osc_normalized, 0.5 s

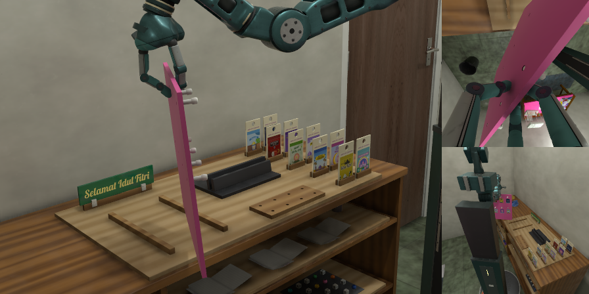R 640 89 445, -23 10 -97, -97 6 23, 1, tips 0 -16 149, 4 2 150, -5 3 151. Base. Camera 749 1202 676, -17 -94 -30, -98 19 -4

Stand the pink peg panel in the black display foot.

[-0.001, -0.002, 0.001, 0.000, 0.000, 0.000, 0.25, 0.000, 0.000, 0.000, 0.000, 0.000, 0.000, 0.000, 0.000, 0.000, 0.000, 0.000, -0.504]
